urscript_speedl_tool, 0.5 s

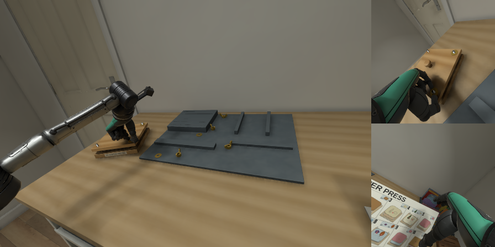R 458 -7 -60, 26 90 34, 55 -43 72, 96, tips 15 -12 123, 21 106 124, 4 106 125, -13 107 122, -28 104 102. L -265 287 540, 1 100 2, 79 1 -62, 9, tips 17 -30 107, 18 -63 108, 6 -44 65, -11 -42 57, -22 -41 53. Base. Head 39 11. Camera 331, -8 42 90, 98 20 0

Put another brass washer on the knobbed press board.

speedl(in_tool([0.000, 0.000, 0.000, 0.00, 0.00, 0.00]), a=5) # right
rq_move(0) # right
set_thumb([0.000, 0.000, 0.000]) # right
set_index([0.000, 0.000, 0.000]) # right
set_middle([0.000, 0.000, 0.000]) # right
set_ring([0.000, 0.000, 0.000]) # right
set_little([0.000, 0.000, 0.000]) # right
speedl(in_tool([0.000, 0.000, 0.000, 0.00, 0.00, 0.00]), a=5) # left
rq_move(214) # left
set_thumb([0.001, 0.016, 0.002]) # left
set_index([-0.002, -0.019, 0.002]) # left
set_middle([0.000, 0.002, 0.008]) # left
set_ring([0.000, 0.002, 0.005]) # left
set_little([-0.001, 0.000, 0.004]) # left
set_base([0.000, 0.000, 0.000])
set_head([0.00, 0.00])
